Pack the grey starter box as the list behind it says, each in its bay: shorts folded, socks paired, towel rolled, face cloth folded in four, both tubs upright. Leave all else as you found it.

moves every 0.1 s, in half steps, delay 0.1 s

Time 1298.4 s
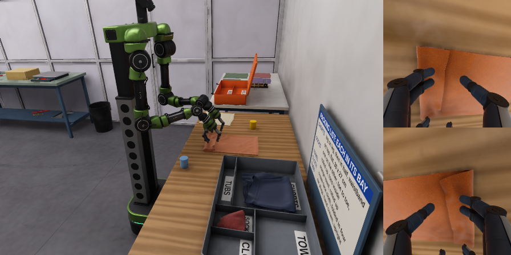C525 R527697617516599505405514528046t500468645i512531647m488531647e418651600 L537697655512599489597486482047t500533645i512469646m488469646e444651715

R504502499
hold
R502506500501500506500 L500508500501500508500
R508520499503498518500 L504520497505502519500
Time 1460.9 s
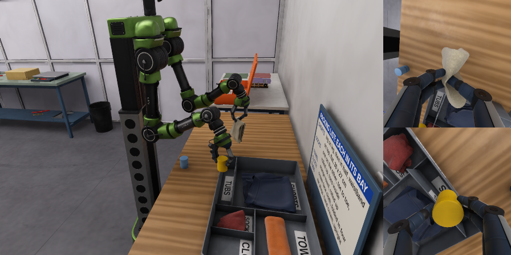C525 R529664492499600500430500571039t500471645i512526646m488529646e443641533 L563651584479598501598521496000t500507644i512489647m488491646e495636620

B507434488
R496498503500500498500 B508436488
B508438488
B507440489
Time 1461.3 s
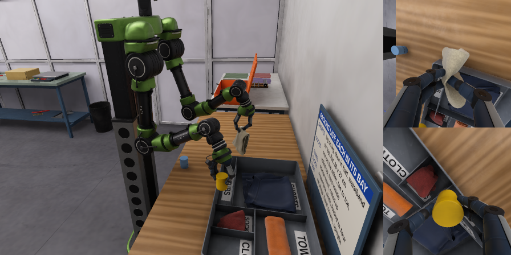C525 R524665459500600500432500574039t500471645i512526646m488529646e440641504 L562651550479598502598521493000t500507644i512489647m488491646e495636590

B507442489
B507445490
B506449491
B506454491
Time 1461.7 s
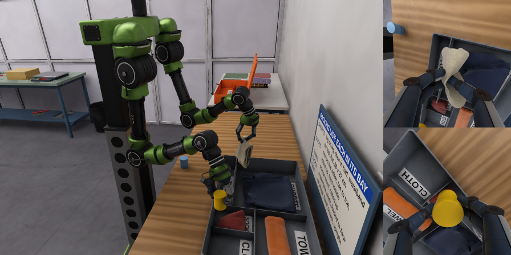C525 R520665431500600500435500576039t500471645i512526646m488529646e436641480 L560651521479598502597521490000t500507644i512489647m488491646e494636564

B505458492
B505462493
B504467494
B504472494
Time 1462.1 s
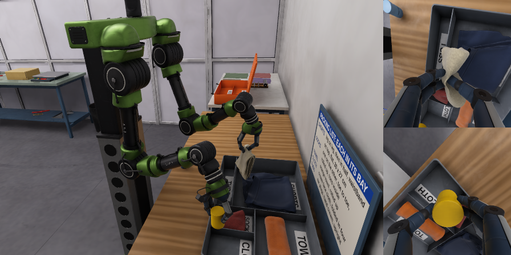C525 R515665412500600500437500577039t500471645i512526646m488529646e433641463 L558651500479598503597521487000t500507644i512489647m488491646e493636545

B503477495
B502482497
B501488498
B501493499
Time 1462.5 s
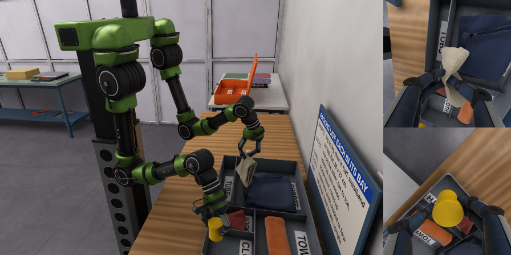C525 R513665401500600500437500578039t500471645i512526646m488529646e432641455 L556651489479598503597521486000t500507644i512489647m488491646e493636537

hold
hold
hold
hold
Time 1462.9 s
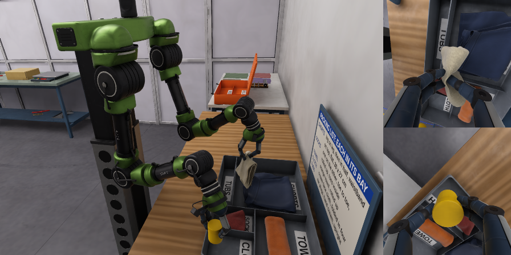C525 R513664400500600500438500578039t500471645i512526646m488529646e432641454 L556651488479598503597521486000t500507644i512489647m488491646e493636536

hold
hold
hold
hold
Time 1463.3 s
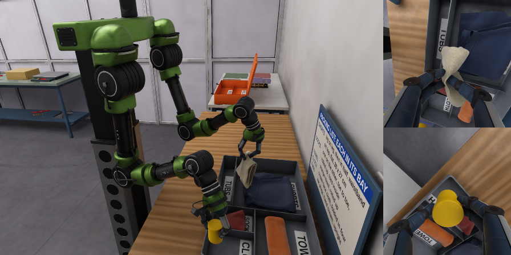C525 R513665400500600500438500578039t500471645i512526646m488529646e432641454 L556651488479598503597521486000t500507644i512489647m488491646e493636536

hold
hold
hold
hold
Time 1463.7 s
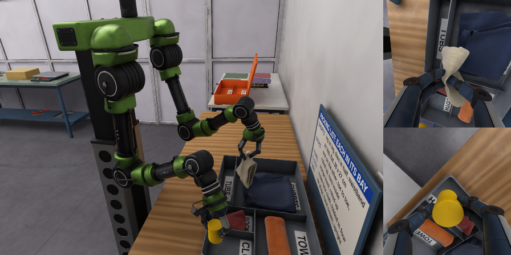C525 R513665400500600500438500578039t500471645i512526646m488529646e432641454 L556651488479598503597521486000t500507644i512489647m488491646e493636536

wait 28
R493498493500504500500 L489498492
R487496484500508500500 L478498477500502500500
R481496469500514500500 L461498459
R475494457500518500500 L451500447500504502500
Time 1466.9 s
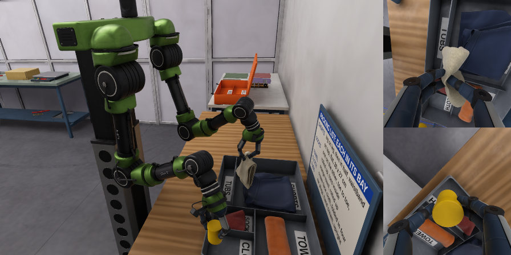C525 R511664398500600500440500580039t500471645i512526646m488529646e433641454 L554651485479598503597521485000t500507644i512489647m488491646e492636535

R470494448500522500500 L441500434
R467494442500524500500 L434500425500504502500
R464494441500526500500 L429498422500504502500
R464494439498526500500 L429498422500504502500
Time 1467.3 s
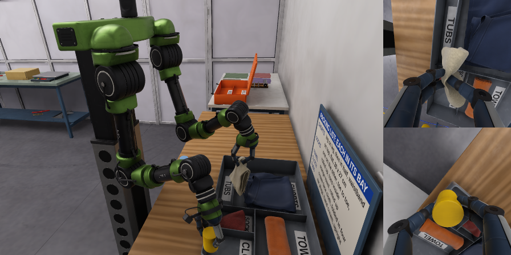C525 R506664389500600500451500587039t500471645i512526645m488529646e436642453 L544651473479598504596522484000t500507644i512489647m488491646e489635530

R464492439498526500500 L429498422499504504500
R462494441498526500500 L429498422499504504500
R460492441500526500500i500489498 L429500422
R459492444500526500500 L431500420500504502500
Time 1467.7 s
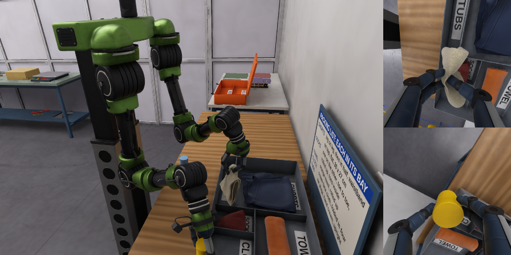C525 R500663378501600500466500594038t500471645i512525645m488529646e439642451 L531651459477597505595524482000t500507644i512489647m488491646e487634523

R453492449500524502500 L433502419501504504500
R448492455498522502500 L434502417501504504500
R443490460498522500500t500519495 L437504419499504506500
R440490463498522500500t500518495 L437504419
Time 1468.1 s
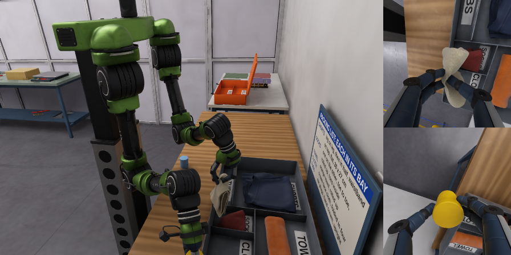C525 R492662368500600501481500598038t500471645i512525646m488529646e441642448 L519651443475597506595526480000t500507644i512489647m488491646e485630514

R438490463498522500500 L437504419499502506500
R440492463500520500500i500490497m500482494 L437504419
R444492466500518500500 L439504422501504504500
R449492470500518502500 L446504429501504504500
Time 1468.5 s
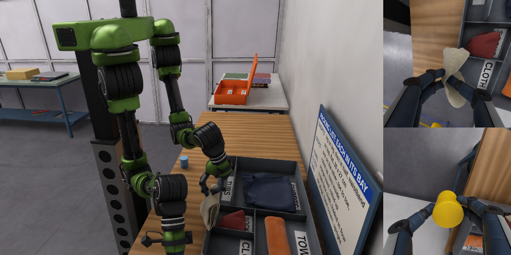C525 R481661361501600500494500600038t500471645i512525646m488529646e442642446 L508653428472596507594529479000t500507644i512489647m488491646e483625504

R458494476498514502500 L457502444
R467494485498510500500 L468500461498502502500
R481496493498506500500 L480500479
L491500493498500502500
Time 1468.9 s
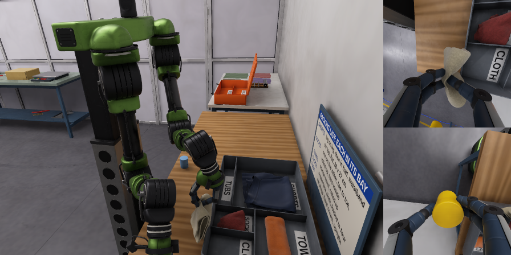C525 R474660356500600500502500600038t500471645i512525646m488529646e442642445 L501653418471595508593530478000t500507644i512489647m488491646e482621498

hold
hold
hold
hold
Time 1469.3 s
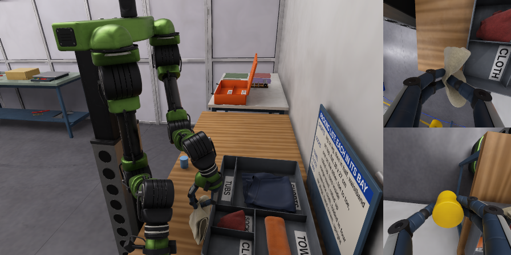C525 R474660356500600500503500600038t500471645i512525646m488529646e442642445 L500654418470595507592531478000t500507644i512489647m488491646e482621498

hold
hold
hold
hold
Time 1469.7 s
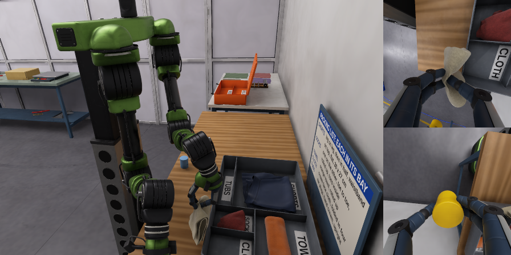C525 R474660356500600500503500600038t500471645i512525646m488529646e442642445 L500653418470595507592531478000t500507644i512489647m488491646e482621498

hold
hold
hold
hold
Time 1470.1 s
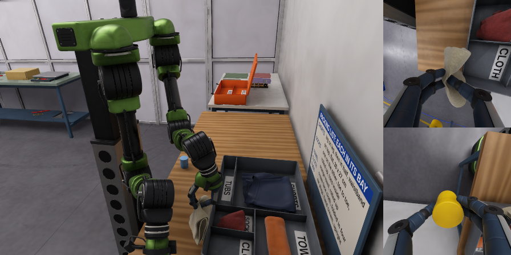C525 R474660356500600500503500600038t500471645i512525646m488529646e442642445 L500654418470595507592531478000t500507644i512489647m488491646e482621498

L490502504501502506500
L482508503502502514500
L478512503505500519500
L480512503505500521500
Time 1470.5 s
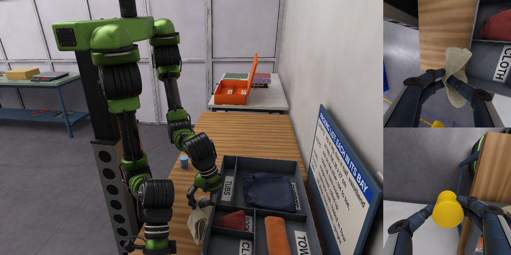C525 R474660356500600500503500600038t500471645i512525646m488529646e442642445 L498655418464593509590537478000t500507644i512489647m488491646e482620498

L486508504t500479488
L492502503501500508500
hold
hold
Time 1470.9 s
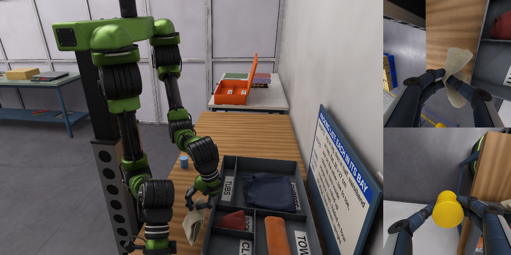C525 R474660356500600500503500600038t500471645i512525646m488529646e442642445 L496656418457590510587544479000t500507643i512489647m488491646e483619497

hold
hold
hold
R498500502 L499500504
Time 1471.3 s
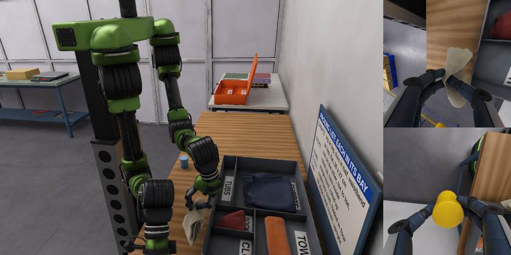C525 R474660356500600500503500600038t500471645i512525646m488529646e442642445 L496656418457590510587544479000t500507643i512489647m488491646e483619497

R498508502e501512496 L499510504e500510500
R498526502e501528496 L499528504e500528498
R498544502e502544498 L498546502e500542498
R498556502e500550500 L498556502e500550500
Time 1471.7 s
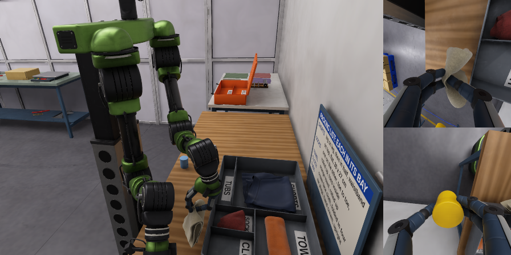C525 R474664356500600500503500600038t500471645i512525646m488529646e442646445 L496660418457590510587544479000t500507643i512489647m488491646e483624497

R498558502e500552500 L498558502e500550500
R498552502e500550498 L498552502e500550500
R499538504e503550493 L498538502e501548496
hold
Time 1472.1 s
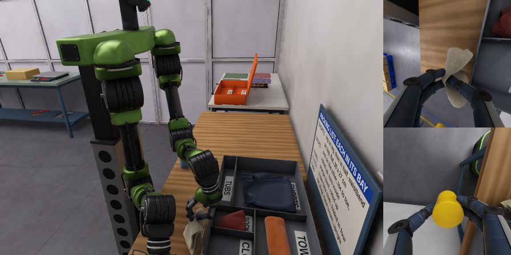C525 R474674356500600500503500600038t500471645i512525646m488529646e442655445 L496670418457590510587544479000t500507643i512489647m488491646e483633497

hold
hold
hold
R498500502
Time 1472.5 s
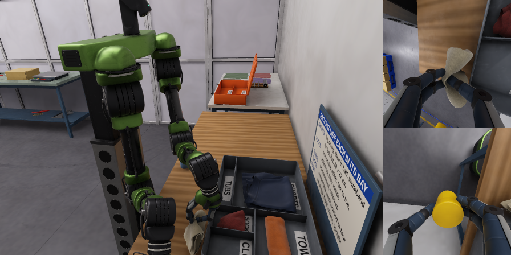C525 R474675356500600500503500600038t500471645i512525646m488529646e442657445 L496671418457590510587544479000t500507643i512489647m488491646e483634497

hold
L498500502
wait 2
L506500501
L516502500500500502500
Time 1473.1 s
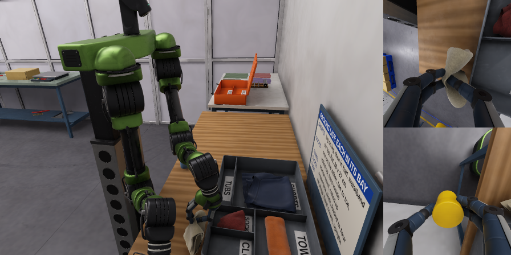C525 R474675356500600500503500600038t500471645i512525646m488529646e442657445 L496671418457590510587544479000t500507643i512489647m488491646e483634497

L530504497501500504500
L540506494501502506500
L549508492501502508500
L553510490501500508500
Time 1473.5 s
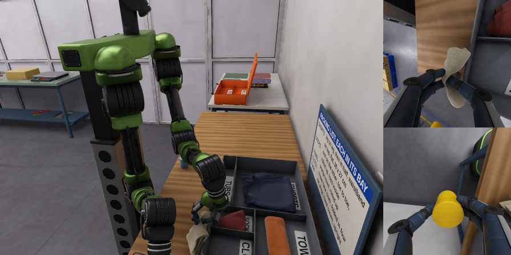C525 R474675356500600500503500600038t500471645i512525646m488529646e442657445 L503672416454588511586547479000t500507643i512489647m488491646e487632495

L555512489501500506500
L553516490499500504500
L551522492
L547528493
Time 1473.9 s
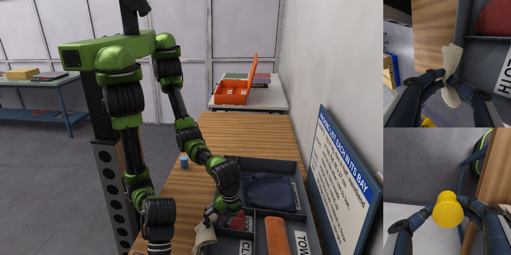C525 R474675356500600500503500600038t500471645i512525646m488529646e442657445 L513676414451587512584550479000t500507643i512489647m488491646e493627492

L547530493
L547532491
L545534491499500496500
L543536491499500492500
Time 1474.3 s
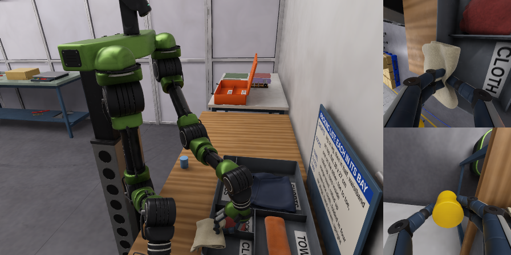C525 R474675356500600500503500600038t500471645i512525646m488529646e442657445 L521682412451587512584550480000t500507643i512489647m488491646e498621488

L538534494496500488500
L534532495496500488500
L526526496496500490500
L520518497497500492500
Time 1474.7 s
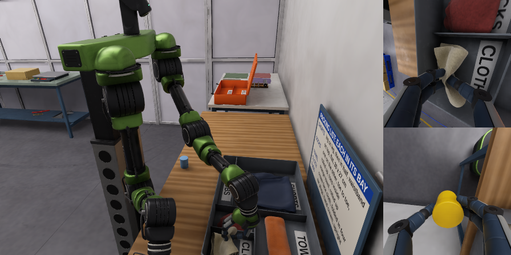C525 R474675356500600500503500600038t500471645i512525646m488529646e442657445 L528688411457589511587545479000t500507643i512489647m488491646e501617486

L510510500
hold
hold
L498498502500500498500
hold
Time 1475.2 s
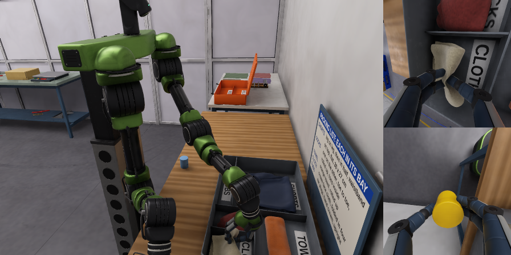C525 R474675356500600500503500600038t500471645i512525646m488529646e442657445 L530689410458590510588543479000t500507643i512489647m488491646e501616486

hold
L500502502500502498500
L504506501497502496500
L508512501497500492500
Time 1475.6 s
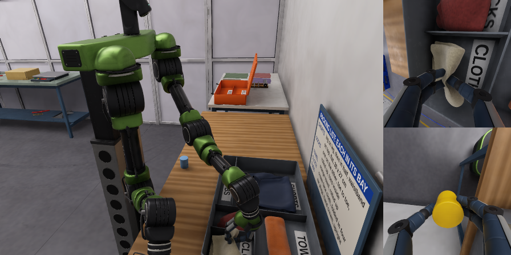C525 R474675356500600500503500600038t500471645i512525646m488529646e442657445 L530690410459591510588542479000t500507643i512489647m488491646e501616486

L512516500496500488500
L516522500496500486500
L516526500496500485500
L516528500496500485500
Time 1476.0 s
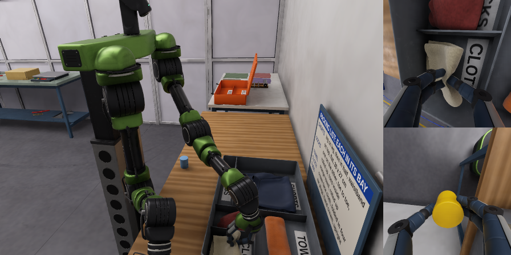C525 R474675356500600500503500600038t500471645i512525646m488529646e442657445 L533693409465593508591535478000t500507644i512489647m488491646e500617486

L514528498495500483500
L514526498496500485500
L510526500496502485500
L508520501498502488500
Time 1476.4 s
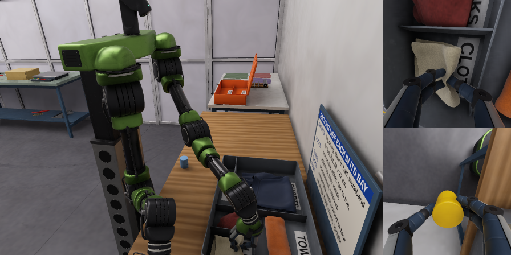C525 R474675356500600500503500600038t500471645i512525646m488529646e442657445 L536699409474597506594526477000t500507644i512489647m488491646e499617486

L504516501498500490500
hold
hold
hold
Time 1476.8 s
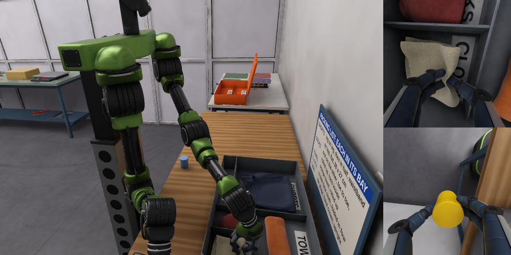C525 R474675356500600500503500600038t500471645i512525646m488529646e442657445 L537702408479598505595521477000t500507644i512489646m488491646e499617485

hold
L501498504496500488500t500482490i500517492m500515493
L501496504494500477500t500495496i500506496m500504497
L501494504493500467500t500511500i500493499m500491500
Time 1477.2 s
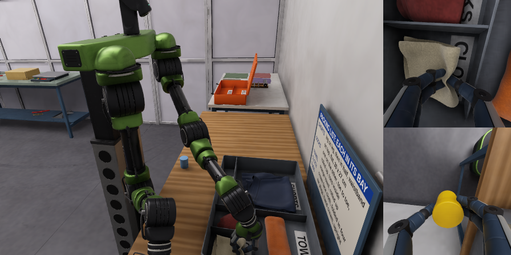C525 R474675356500600500503500600038t500471645i512525646m488529646e442657445 L537702408485599504596515477001t500508644i512489646m488491646e496621488

L500490502490500463500t500516502i500488501m500486501
L498488502490502461500t500516502i500487501m500485501
L498486502490500461500m500490501
L498484502490500463500t500503500i500496500m500497500
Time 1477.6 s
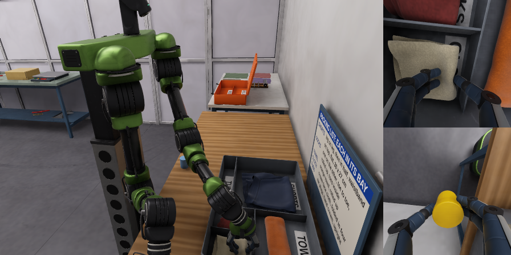C525 R474675356500600500503500600038t500471645i512525646m488529646e442657445 L538700408508600498597491476031t500525645i512477647m488477647e489631494

L500482502491500467500i500499500
L500482502494500475500i500501500
L502480502497500482500t500499500
L502476502498500490500
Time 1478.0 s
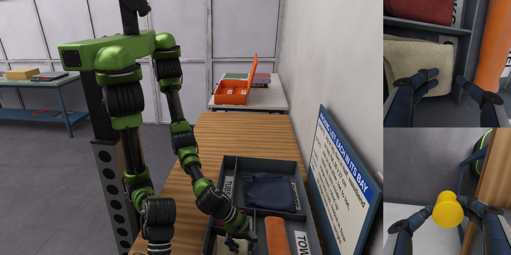C525 R474675356500600500503500600038t500471645i512525646m488529646e442657445 L539697408525597494594474477031t500525645i512477647m488477646e485635498

L504470501
L502456502500500502500
L502440502501500508500
L496418503502500514500
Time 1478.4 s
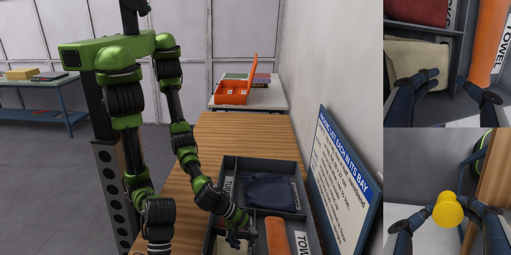C525 R474675356500600500503500600038t500471645i512525646m488529646e442657445 L540690408525597494594474477030t500524645i512477647m488477646e485635498

L490404504505500517500
L485404504505500521500
L483414507505500521500
L487444506504500515500
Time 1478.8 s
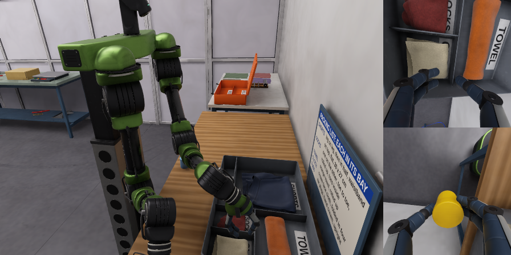C525 R474675356500600500503500600038t500471645i512525646m488529646e442657445 L537674408513599496596486477030t500524645i512477647m488477646e487633496

hold
hold
hold
R498496502 L500496502
R498488502e501492496 L500488502e502490498
